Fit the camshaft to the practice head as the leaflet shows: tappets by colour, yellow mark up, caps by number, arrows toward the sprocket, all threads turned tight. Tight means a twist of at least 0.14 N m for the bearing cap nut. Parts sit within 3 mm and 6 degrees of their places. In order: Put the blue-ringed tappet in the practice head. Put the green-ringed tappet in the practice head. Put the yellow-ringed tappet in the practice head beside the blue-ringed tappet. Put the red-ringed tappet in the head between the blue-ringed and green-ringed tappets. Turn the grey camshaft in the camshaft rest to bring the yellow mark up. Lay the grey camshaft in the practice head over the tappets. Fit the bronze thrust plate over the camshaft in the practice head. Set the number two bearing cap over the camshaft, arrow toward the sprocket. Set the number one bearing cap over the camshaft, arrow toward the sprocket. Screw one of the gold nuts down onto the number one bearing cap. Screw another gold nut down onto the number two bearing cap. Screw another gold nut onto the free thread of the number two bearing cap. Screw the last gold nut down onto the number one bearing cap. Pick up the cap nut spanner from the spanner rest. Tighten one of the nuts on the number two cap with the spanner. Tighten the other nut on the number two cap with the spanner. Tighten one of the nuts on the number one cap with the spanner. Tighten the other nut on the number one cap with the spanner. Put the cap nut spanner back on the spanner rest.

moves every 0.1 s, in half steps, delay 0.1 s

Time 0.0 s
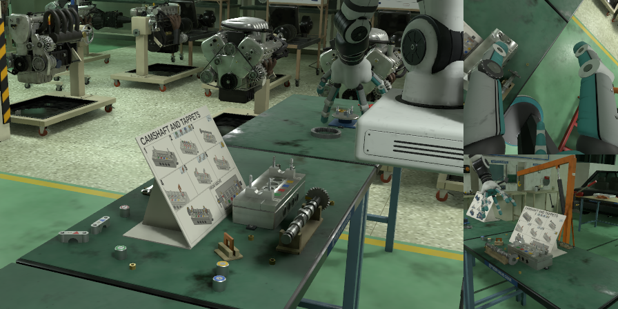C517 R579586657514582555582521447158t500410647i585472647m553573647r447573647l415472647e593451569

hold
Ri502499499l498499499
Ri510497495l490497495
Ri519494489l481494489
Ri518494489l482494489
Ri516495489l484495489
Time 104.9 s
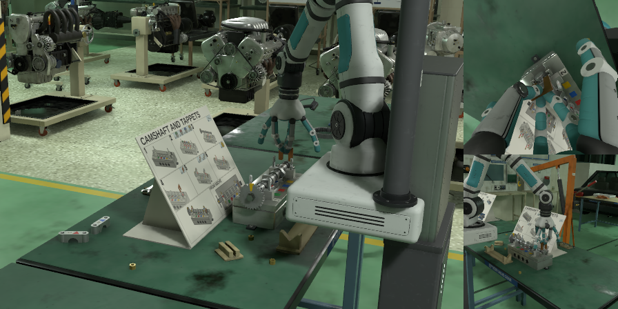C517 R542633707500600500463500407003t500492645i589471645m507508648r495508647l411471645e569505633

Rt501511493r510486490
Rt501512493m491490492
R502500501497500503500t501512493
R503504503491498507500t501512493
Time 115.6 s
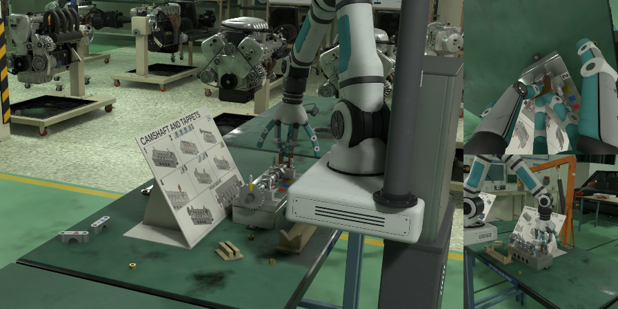C517 R543636707493600498472496404002t500491646i589471645m506507647r494506647l411471645e569506636

R494500500t498513492
R497500497t498513492
R504500495t498513492
R506500500t498512493
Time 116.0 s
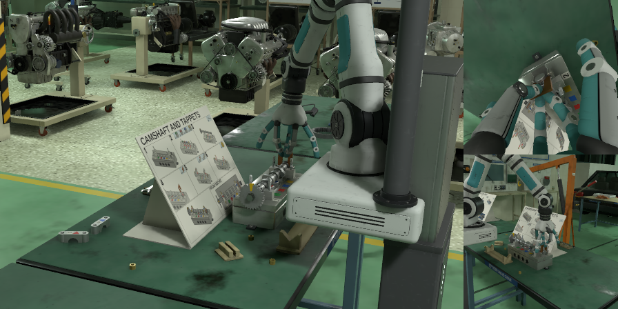C517 R542637707493600498472496404002t500491646i589471645m506507647r494506647l411471645e569506636

R502500505t498512493
R497500501t498512492
R496500494t498513492
R501500496t498513492
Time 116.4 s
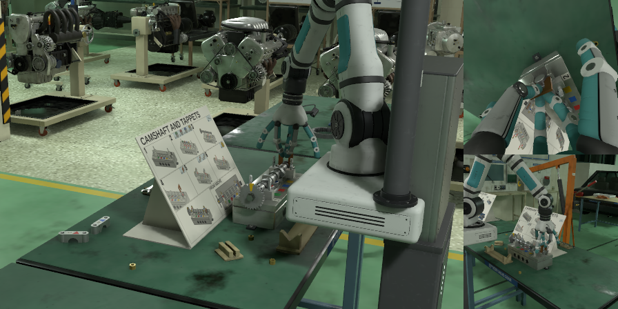C517 R542637707493600498472496404002t500491646i589471645m506507647r494506647l411471645e569506637

R506500500t498512493
R503500503t498512493r508488491
R495500502t498512493
R496504499t498513492
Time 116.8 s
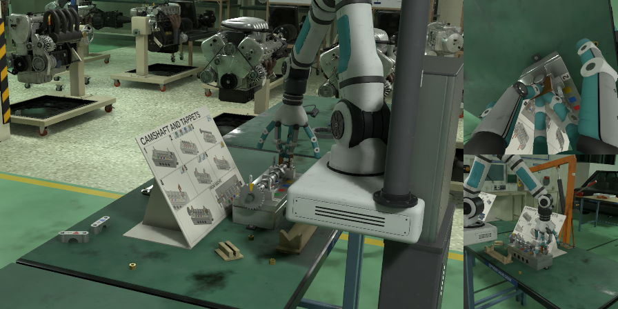C517 R543637707493600498472496404002t500491646i589471645m506507647r494506647l411471645e569506637

R503506497t498513492
Rt498512492
Rt498512492
Rt498512492
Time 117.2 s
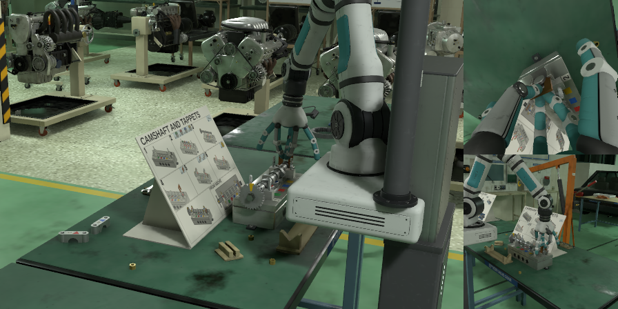C517 R543638707493600498472496404002t500491646i589471645m506507647r494506647l411471645e569506637

Rt498512493
Rt498512493
R500504500t498512493
R500508500t498513492
R501510498t498513492
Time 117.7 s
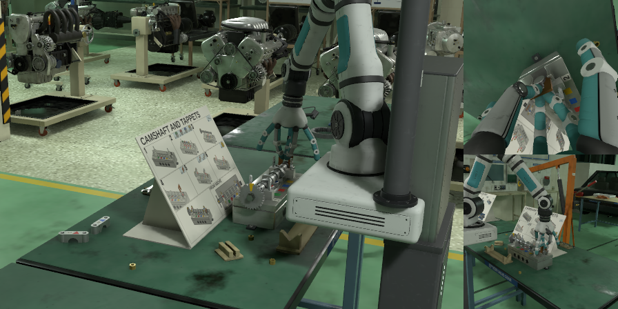C517 R543639707493600498472496404002t500491646i589471645m506507647r494506647l411471645e569506638

R501510498t498513492
R501508498t498512493
Rt498512493
R500498500t498512493r507490493
Rt498512493
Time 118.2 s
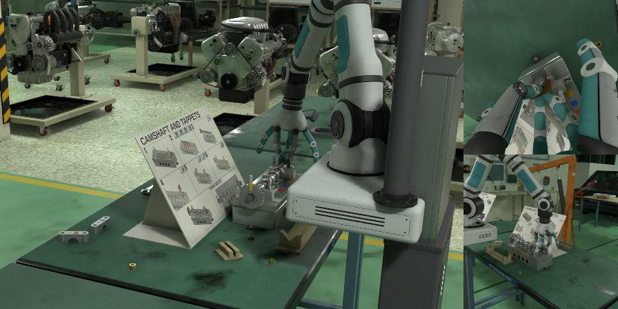C517 R543641707493600498472496404002t500491646i589471645m506507647r494506647l411471645e568507639

Rt498513492r508488491
Rt498513492
Rt498512492
Rt498512493r508488492
Rt499508496m496494496r505492495
Rt500502499m499498499r501498499
Rt500499500m500501500r500500499
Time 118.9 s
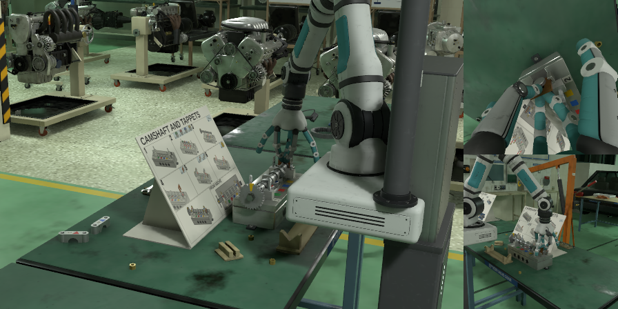C517 R542641707493600498472496404003t500491646i589471645m506507647r494506648l411471645e568507639

Rm500501500r500501500
Rt500500499m501501499r500501499
Rt500500499
R501490498t500497499m502503499r498502499
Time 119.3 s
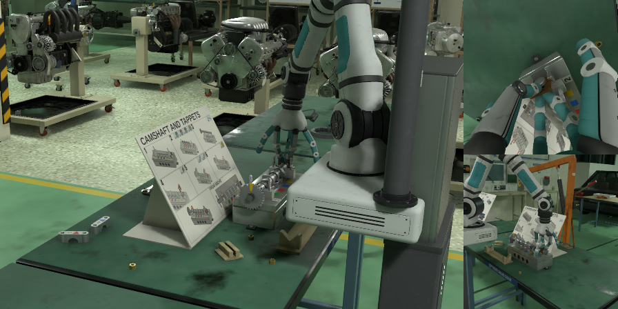C517 R542641707493600498472496404006t500489646i589471645m507509647r492508648l411471645e568507639

R499466497t500492500i510497495m504506500r496507500l490497495
R485444488502508501500t500489501i516495491m505508500r494509500l487496492
R451438465505522504500t500488501i516495490m506509500r494511500l487496492
R419440442507536509500i513496491l487496491
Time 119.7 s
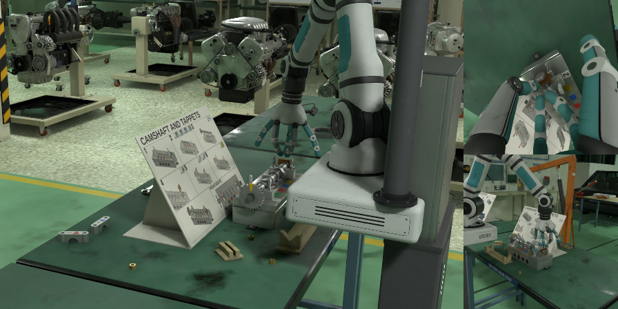C517 R541634706493600499470497405019t500482646i597468641m510514646r489513647l404469641e569505634

R402442432508542514500t500497500i509497493
R398442430505546515500i506498495l492497494
R398442430503550516500i503499497l495498495
R397442432500552517500
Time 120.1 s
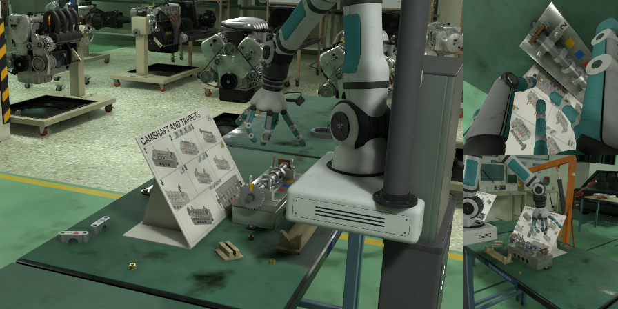C517 R522622693486599508443499418034t500475647i611464631m514520646r485520647l391465632e572501617

R397442434497554518500i501500499l499500499
R397442434496552518500i503499497l496499496
R396442436494546517500l496499496
R395442438490542515500i503499497
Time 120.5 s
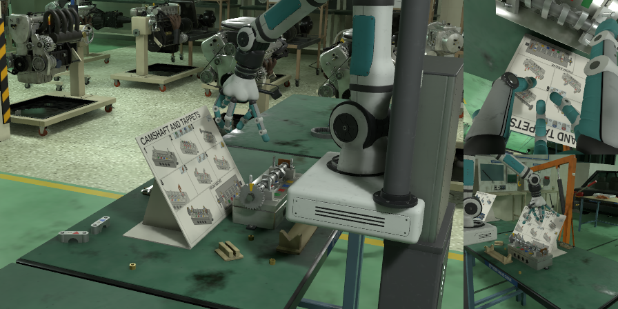C517 R499609679479597515417491445034t500475647i611464631m515520646r485521647l390464632e578501608

R392444441488542515500l497499498
R387450441484544513500
R385458442479550509500
R382466444476556506500
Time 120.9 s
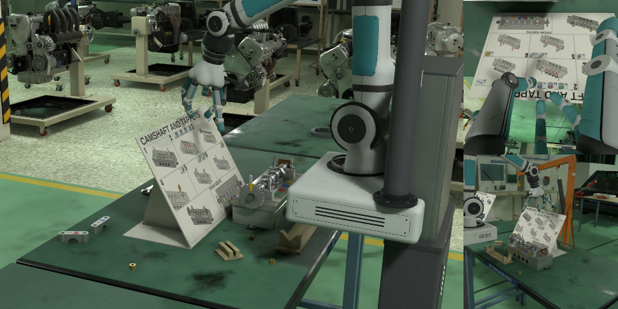C517 R476598666475596515405479476034t500475647i612463630m515520646r485521647l389464631e575501610

R379480440477556500500
R381496436478550492500
R383516435480538484500
R391540436484528481500
